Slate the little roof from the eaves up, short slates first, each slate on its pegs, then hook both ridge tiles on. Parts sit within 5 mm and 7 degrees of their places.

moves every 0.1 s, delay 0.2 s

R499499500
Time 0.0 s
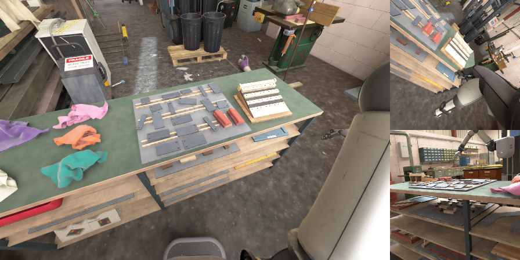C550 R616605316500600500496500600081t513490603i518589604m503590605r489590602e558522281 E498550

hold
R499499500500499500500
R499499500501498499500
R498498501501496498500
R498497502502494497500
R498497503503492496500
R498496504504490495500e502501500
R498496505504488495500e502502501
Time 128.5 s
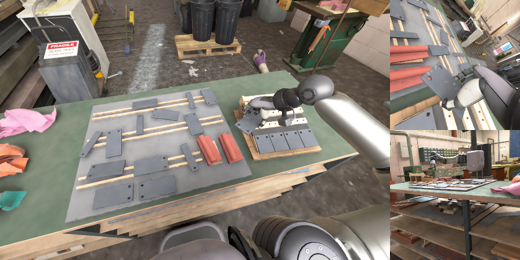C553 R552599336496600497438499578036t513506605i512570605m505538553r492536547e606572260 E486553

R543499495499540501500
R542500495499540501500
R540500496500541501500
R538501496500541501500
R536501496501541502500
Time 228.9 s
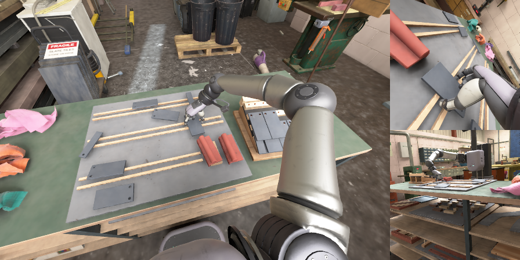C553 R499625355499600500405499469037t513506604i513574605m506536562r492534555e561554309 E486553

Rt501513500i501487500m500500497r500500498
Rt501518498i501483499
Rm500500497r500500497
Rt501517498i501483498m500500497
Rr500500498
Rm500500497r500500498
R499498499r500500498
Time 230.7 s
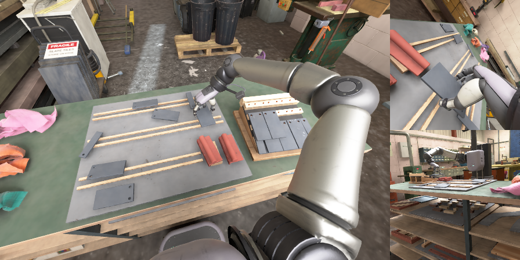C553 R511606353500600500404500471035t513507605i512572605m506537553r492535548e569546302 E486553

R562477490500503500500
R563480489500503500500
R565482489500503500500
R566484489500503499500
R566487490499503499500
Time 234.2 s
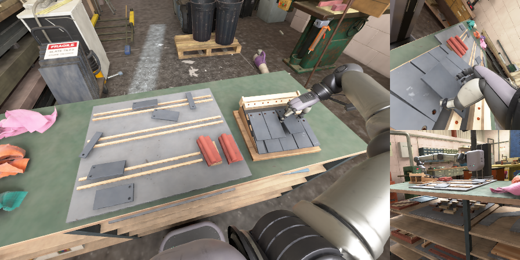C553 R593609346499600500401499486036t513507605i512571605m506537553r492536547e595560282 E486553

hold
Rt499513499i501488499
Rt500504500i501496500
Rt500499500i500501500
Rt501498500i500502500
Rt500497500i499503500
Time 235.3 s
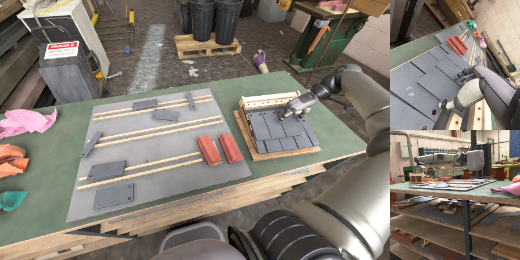C553 R593609346499600500401499486043t513502605i512577605m506537554r492535548e595560282 E486553

Rm500500504
R499499499
R499498499m500500502
R499495498r500500501
R497492497
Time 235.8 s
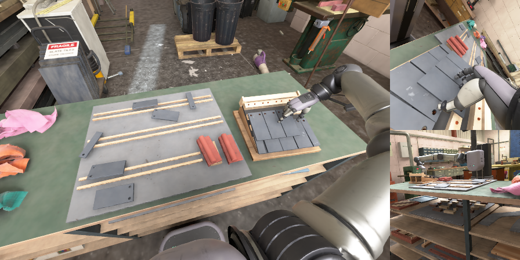C553 R593609346499600500401499486045t513500604i512579605m506537561r492533555e595560282 E486553

R492488493501498500500
R486486489500496500500
R475485484500490500500
R465487480500484499500
R453491476500479499500
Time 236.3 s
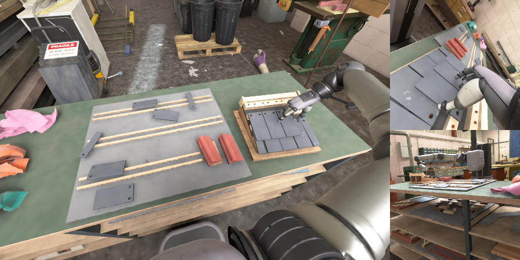C553 R591606345499600501401499485045t513500604i512579605m506537562r492533555e597560279 E486553

R445495473500475500500
R438498470500474500500
R433500469500474500500e500501501
R430502467499475500500e498497503
R428504467499476500500
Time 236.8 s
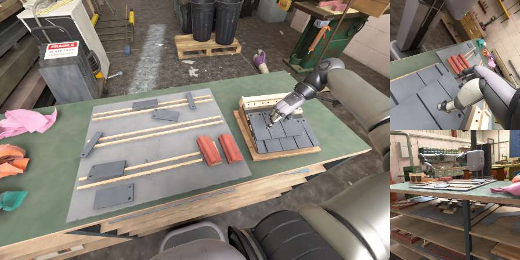C553 R572603335500600501410500457045t513500604i512579605m506537562r492533555e600561275 E486553

R427506467499477501500
R426507467500478501500
R426507467500478501500
R427508467500478501500
R427508467499478501500
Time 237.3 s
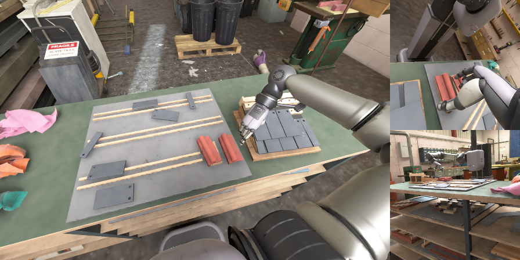C553 R543605322500600501430501429045t513500604i512579605m506537562r492533555e596557279 E486553

R426509467499479501500
R426509467499478500500
R426510467500478501500e439482539
R426510467500476501500e432488538
R427511468500475501500
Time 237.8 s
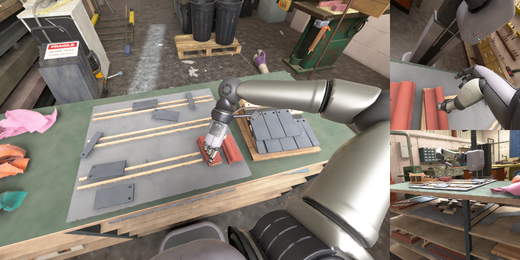C553 R513608309501600500455501410045t513500604i512579605m506537562r492533555e580544293 E486553

R428511468499473501500
R430511469499472501500
R437511472499472501500
R447510476500474501500
R461510482500480501500
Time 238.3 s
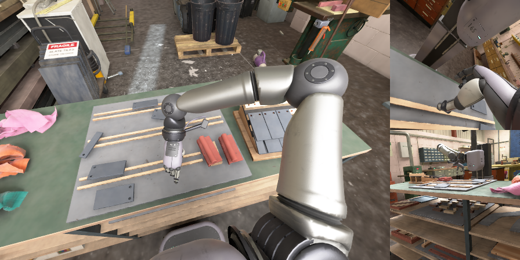C553 R484613296501600500491500400045t513500604i512579605m506537562r492533555e549540307 E486553

R473508487500486501500
R485506492500492501500
hold
hold
hold
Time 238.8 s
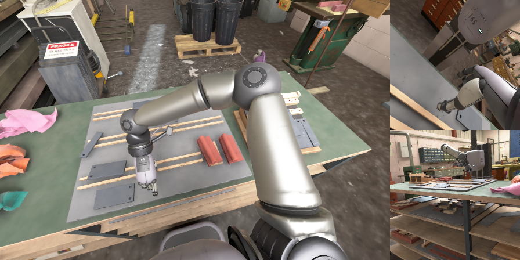C553 R469617289500600500519500402045t513500604i512579605m506537562r492533555e528544309 E486553

hold
hold
hold
R501500500
hold
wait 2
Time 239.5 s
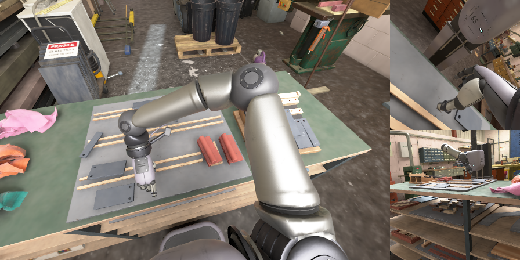C553 R468617288500600500520500402045t513500604i512579605m506537562r492533555e528544309 E486553

hold
B500504500
B501516500
B501531499
B502545499
B502554499
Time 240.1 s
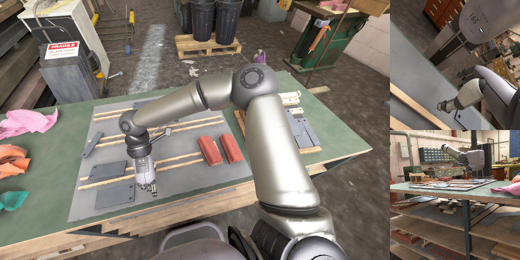C553 R468617288499600500520500402045t513500604i512579605m506537562r492533555e526544309 E486553

B502556499
B501551499
B501541499
B501527499
R503499500500500500500
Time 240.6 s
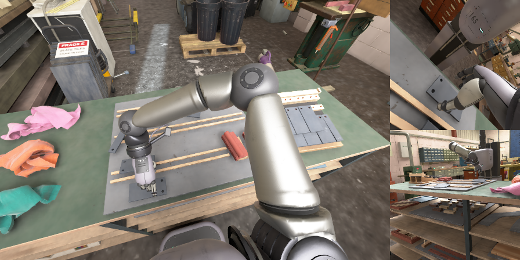C553 R469617289500600500520500402045t513500604i512579605m506537562r492533555e529544309 E486553

hold
hold
hold
hold
hold
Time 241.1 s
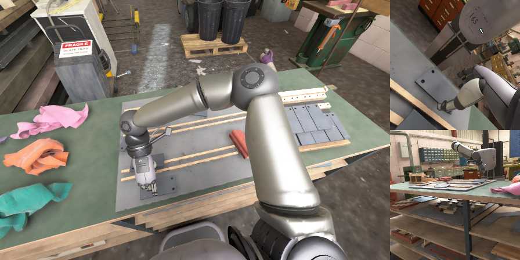C553 R468617289500600500520500402045t513500604i512579605m506537562r492533555e527544309 E486553

hold
hold
R501504499497500502500
R502509499494501504500
R503513499493501504500
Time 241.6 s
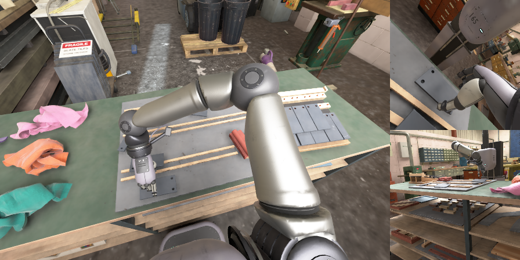C553 R468617289500600500520500402045t513500604i512579605m506537562r492533555e528544309 E486553

R502514500
R501514500
R500513499
R500510499
R500507499
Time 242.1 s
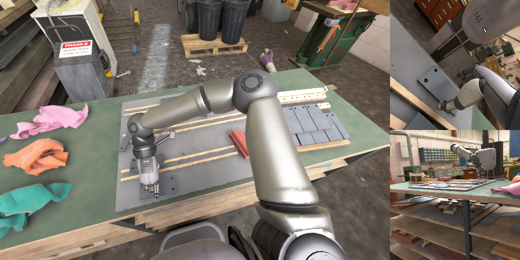C553 R469622288496600493519494402045t513500604i512579605m506537562r492533555e530549311 E486553

hold
hold
hold
hold
Rt499505500i500495500
hold
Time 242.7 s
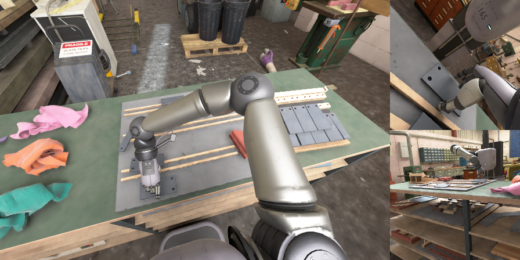C553 R469625288496600493519494402045t513500604i512579605m506537562r492533555e529550312 E486553

Rt500505500i500495500
Rt500504500i500495500
Rt500504500i500495500
Ri500495500
Rt500503500i500495500
Rt500503500i500495500
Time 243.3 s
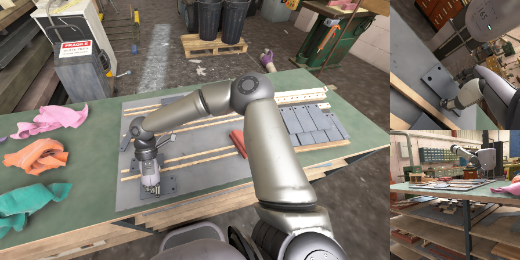C553 R469625288496600493519494402035t512507604i512571605m506537562r492533555e529550312 E486553

Rt500504500i500495500
Rt501503500i501497500
Rt501507500i501493500m500500499r500501499
Rm500500497r500500498
Rt501508499i501493499
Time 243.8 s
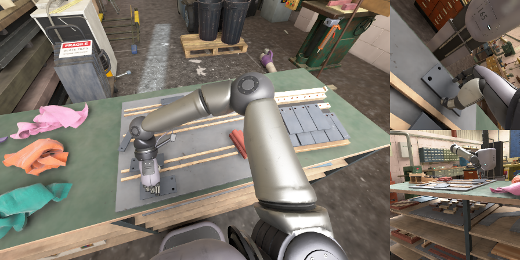C553 R469625288496600493519494402029t512510605i513565605m506537562r492534555e529550312 E486553

Rt500509499i500493499m500500497r500500498
Rt500510499i500492499r500500498
hold
R500498499t501508499i501494499m500500499r500501498
R500496500t501509499i501493499m500500499
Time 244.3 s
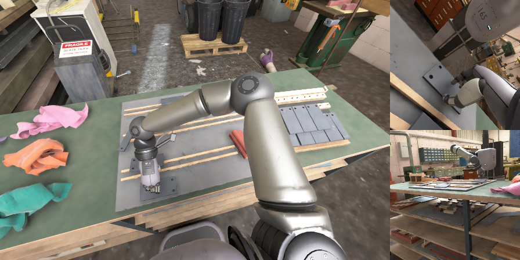C553 R469625288496600493519494402016t513518604i513556604m506537559r492534553e529550312 E486553

R504491502t501509498i501493498m500500498
R509486506t500503500i500498500r500500499
R513485508t500503500i500497500
R511489506t499499502i499503502m499500506r500499505
Rt499500502i499501502
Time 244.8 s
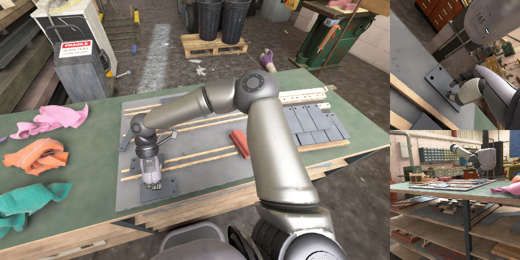C553 R471622290496600493519494402003t513527603i514548603m506537556r492535551e531549311 E486553

Rt499501501i499500501
Rt500504500i500497500m500500502
Rt500506500i501495500
hold
Rt500505500i501496500
